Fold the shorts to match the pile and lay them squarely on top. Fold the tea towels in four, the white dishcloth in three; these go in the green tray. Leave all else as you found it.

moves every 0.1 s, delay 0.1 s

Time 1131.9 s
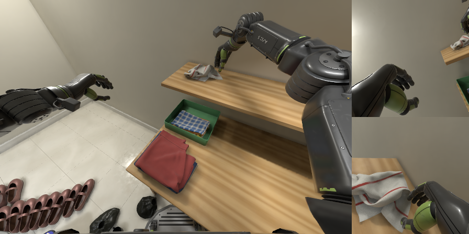C546 R559567411496600502495498600042t515518624i521575626m504575625r487575622l472577609e578529312 L432565356526578558487562422028t515474624i521432625m504432625r488432621l473430609e368554251 E500546

R500513499
R500512499
R500511499
R501506498
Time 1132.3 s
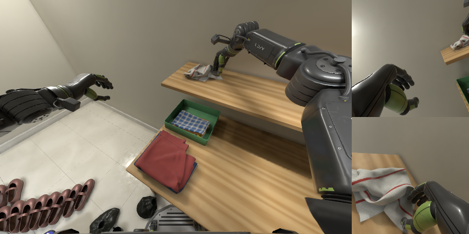C546 R559572412496600502495498600042t515518624i521575626m504575625r487575622l472577609e579530312 L432565356526578557487562422028t515474624i521432625m504432625r488432621l473430609e368554251 E500546

R501502498
hold
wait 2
R501501498
R501502498
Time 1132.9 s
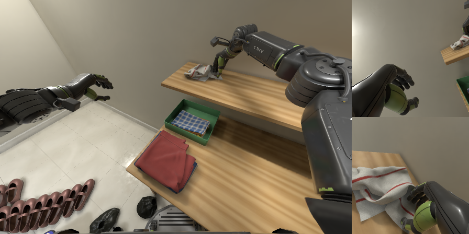C546 R559573412496600502495498600042t515518624i521575626m504575625r487575622l472577609e580531312 L432565356526578557487562422028t515474624i521432625m504432625r488432621l473430609e368554251 E500546

R501502499
R501502499
R501502498
R501502498
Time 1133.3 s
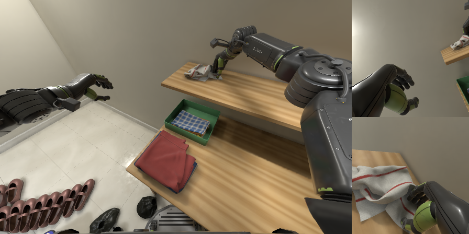C546 R559575412496600502495498600042t515518624i521575626m504575625r487575622l472577609e580532312 L432565356526578557487562422028t515474624i521432625m504432625r488432621l473430609e368554251 E500546

R501503498
hold
hold
hold
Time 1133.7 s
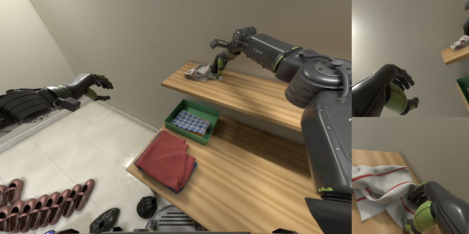C546 R559575412496600502495498600041t515519624i521575626m504575625r487575622l472577609e580532313 L432565356526578558487562422028t515474624i521432625m504432625r488432621l473430609e368554251 E500546

hold
hold
Rt501499501
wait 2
Rt500505500i500494500m500496500r500495500l500495500
hold
Rt500505500i500494500m500496501r500495500l500495500
Rt500505500i500494500m500496501r500495500l500495500
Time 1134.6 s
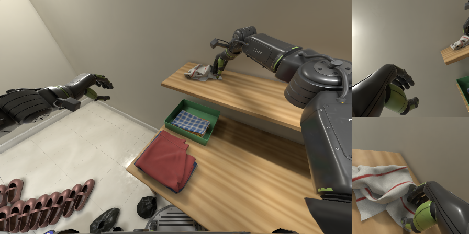C546 R559575412496600502495498600034t515521625i521570626m504572625r487571622l472573609e580532313 L432565356526578558487562423028t515474624i521432625m504432625r488432621l473430609e368554252 E500546

Rt500505500i500494500m500495500r500495500l500495500
Rt500505500i500494500m500494500r500495500l501495500
Rt500506500i500494500m500494500r500495500l501494500
Rt500506500i500494500m500495500r500495500l500495500
